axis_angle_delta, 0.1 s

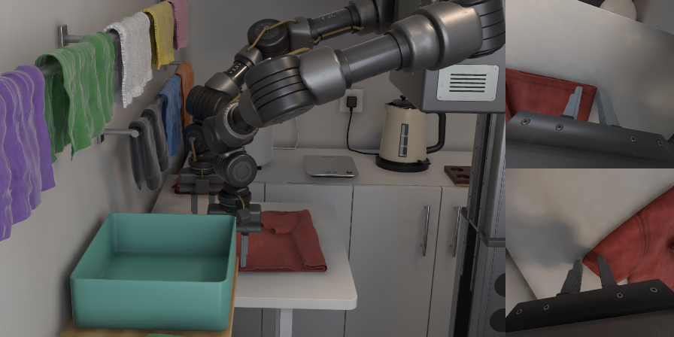R 585 -62 22, 0 0 -100, -100 -2 0, 28. L 500 183 22, 0 0 -100, 100 2 0, 28. Base. Camera 455 1519 645, 1 -95 -30, -100 -1 1

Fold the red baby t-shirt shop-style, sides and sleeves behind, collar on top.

right position: 0.2 0.0 -0.4
left position: 0.2 0.0 -0.4
